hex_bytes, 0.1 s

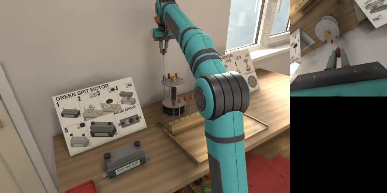R 78 257 1024, -6 95 30, -98 0 -18, 14. Base. Camera 651, -4 46 89, 100 8 0

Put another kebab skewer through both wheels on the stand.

8047FC812800800800FFF800800800
